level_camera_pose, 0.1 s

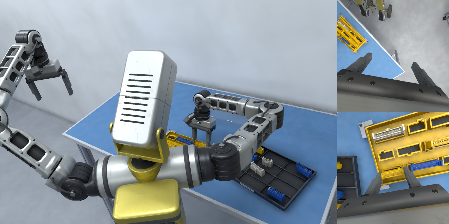R -3 878 979, -15 97 -21, -81 0 59, 58. L -502 487 902, 0 100 0, -100 0 -3, 110. Base. Camera 927, -10 57 81, 99 17 0
R499720495485597479419500559058 L375622475500600500400500497110 B500500500

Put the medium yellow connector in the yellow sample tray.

R499722495485597479419500559048
